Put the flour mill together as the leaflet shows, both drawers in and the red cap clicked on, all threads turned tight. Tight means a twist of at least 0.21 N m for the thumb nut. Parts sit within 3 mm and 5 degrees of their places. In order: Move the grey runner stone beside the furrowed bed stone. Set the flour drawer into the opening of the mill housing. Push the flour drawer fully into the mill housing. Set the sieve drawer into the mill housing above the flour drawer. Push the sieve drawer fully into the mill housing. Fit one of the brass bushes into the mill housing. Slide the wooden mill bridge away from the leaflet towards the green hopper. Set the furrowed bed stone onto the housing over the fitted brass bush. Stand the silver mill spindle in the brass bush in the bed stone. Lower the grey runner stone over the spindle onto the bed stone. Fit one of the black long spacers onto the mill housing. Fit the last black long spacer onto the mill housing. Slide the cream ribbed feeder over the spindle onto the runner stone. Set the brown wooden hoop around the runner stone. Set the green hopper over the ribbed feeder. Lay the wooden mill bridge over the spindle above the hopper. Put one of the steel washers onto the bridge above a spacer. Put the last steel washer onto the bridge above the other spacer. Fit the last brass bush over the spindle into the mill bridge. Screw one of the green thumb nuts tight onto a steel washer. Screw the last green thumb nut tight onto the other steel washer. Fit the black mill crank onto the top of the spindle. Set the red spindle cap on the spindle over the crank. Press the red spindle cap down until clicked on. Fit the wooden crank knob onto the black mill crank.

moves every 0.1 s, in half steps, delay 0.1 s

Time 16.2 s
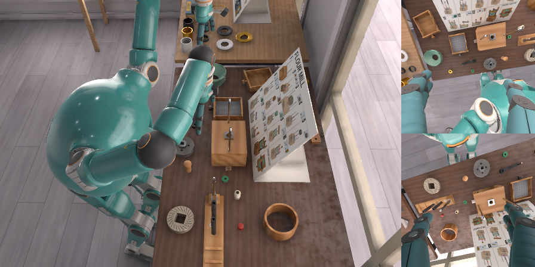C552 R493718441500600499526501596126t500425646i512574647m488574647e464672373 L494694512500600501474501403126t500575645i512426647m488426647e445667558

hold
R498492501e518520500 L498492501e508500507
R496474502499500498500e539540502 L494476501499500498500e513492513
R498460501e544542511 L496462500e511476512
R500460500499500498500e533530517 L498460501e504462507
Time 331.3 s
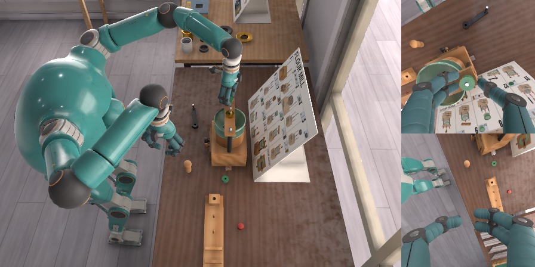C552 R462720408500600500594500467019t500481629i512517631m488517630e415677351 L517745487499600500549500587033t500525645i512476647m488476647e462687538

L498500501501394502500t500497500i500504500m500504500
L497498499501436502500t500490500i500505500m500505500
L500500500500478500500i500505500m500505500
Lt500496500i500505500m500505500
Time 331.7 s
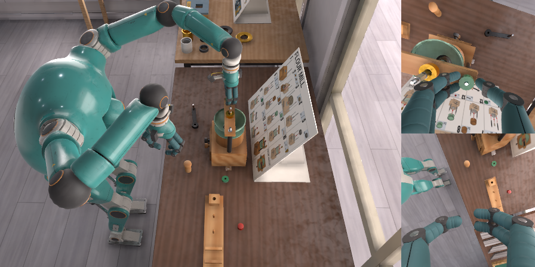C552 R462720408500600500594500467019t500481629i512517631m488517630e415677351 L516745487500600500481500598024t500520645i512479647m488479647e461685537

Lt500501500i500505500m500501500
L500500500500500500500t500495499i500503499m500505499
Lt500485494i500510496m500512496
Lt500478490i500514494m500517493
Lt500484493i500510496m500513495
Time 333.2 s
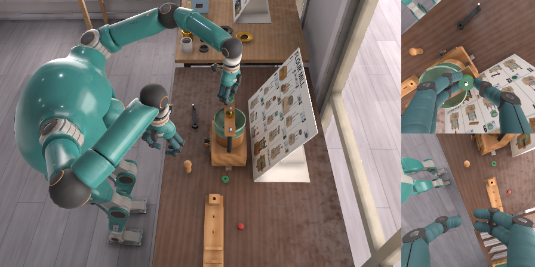C552 R462720408500600500594500467019t500481629i512517631m488517630e415678351 L517745487500600500569500572018t500517645i512483646m488481646e462688539

L498498496499612498500t500480491i500513495
L497498495500612500500i500512496m500516494
L496498496500614500500
L496498496499614498500
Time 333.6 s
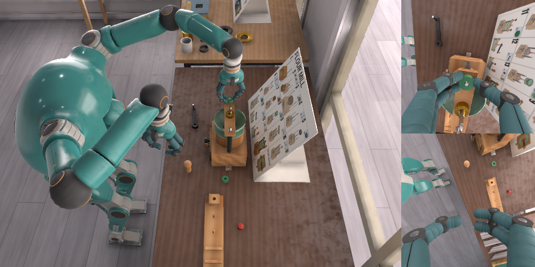C552 R462720408500600500594500467019t500481629i512517631m488517630e415678351 L517745487500600500600500496018t500517645i512484646m488481646e463691539

L494498496499612498500t500481492i500511496m500514495
L492498497499612498500e503502501
L493498499500612500500
L493498499500614500500
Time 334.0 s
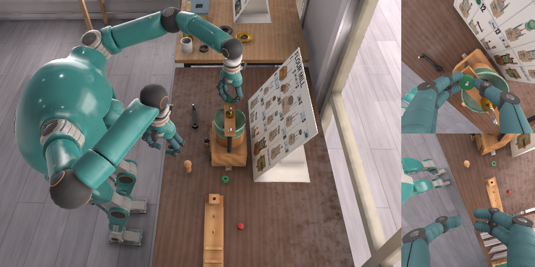C552 R462720408500600500594500467019t500481629i512517631m488517630e415678351 L517745486500600500564500423018t500517645i512484646m488481646e464692539

L493498499500612500500
L492498502499610498500t500482492i500510496m500513495
L492498502499612498500
L493498504500614500500
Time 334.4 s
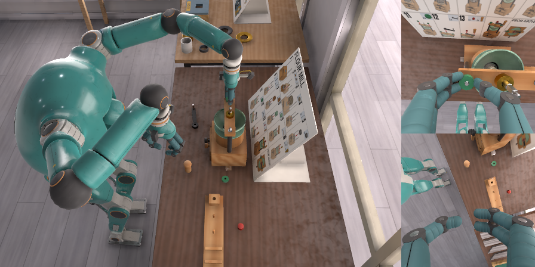C552 R462720408500600500594500467019t500481629i512517631m488517630e415678351 L517745486500600500486500401018t500517645i512483646m488481646e464694539

L494498505500612500500
L496498504500612500500e499500503
L496498506501612497500
L496498506501612497500t500481492i500512496m500514495
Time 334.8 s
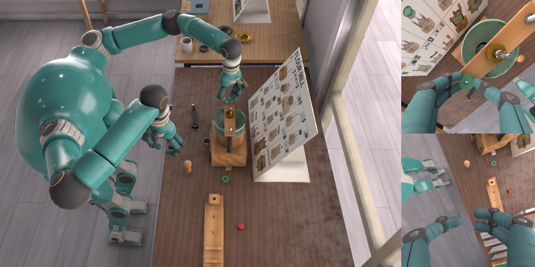C552 R462720408500600501594500467019t500481629i512517631m488517630e415678351 L516745486500600499422499437018t500517645i512483646m488481646e465696540

L498498505500612500500
L501498502500614500500t500481491i500517494
L500498500499604498500
L498498496497566499500t500482492i500519493m500508497
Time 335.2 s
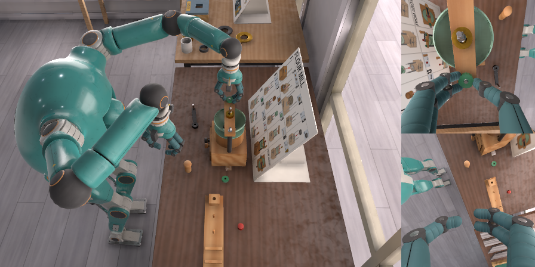C552 R462720408500600500594500467019t500481629i512517631m488517630e415678351 L516745488500600501403499526017t500516645i512479647m488485646e465697541

L496498493500526500500
Lt500484493m500505498
hold
Lt500488495i500516495m500503499
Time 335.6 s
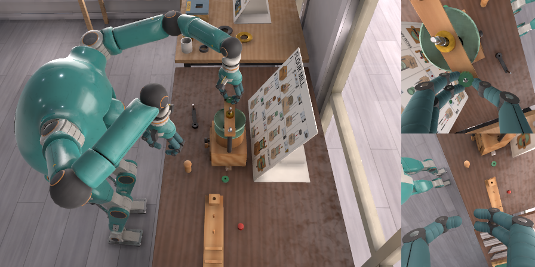C552 R462720408500600500594500467019t500481629i512517631m488517630e415678351 L517745488500600500415500552016t500515645i512478647m488487645e465698541

Lt500496499i500505499m500501500
Lt500501500i500499500m500499500
Lt500502500i500498500m500498500
Lt500503500i500497500m500497500
Lt500504500i500496500m500495500
Lt500507500i500496499m500491500
Li500500499m500490501
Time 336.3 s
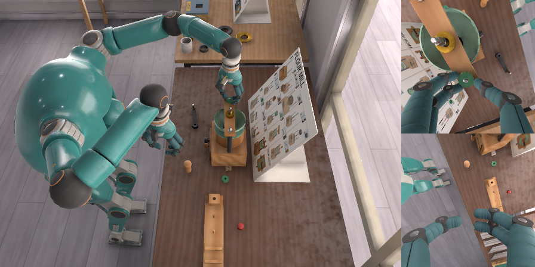C552 R462720408500600500594500467019t500481629i512517631m488517630e415678351 L516745488500600501415500553023t500519645i512474648m488484646e465698541

L499500498i500502499m500492500
Lm500497501
L501500502500492500500i500502500m500500501
L500500500500456500500m500502500
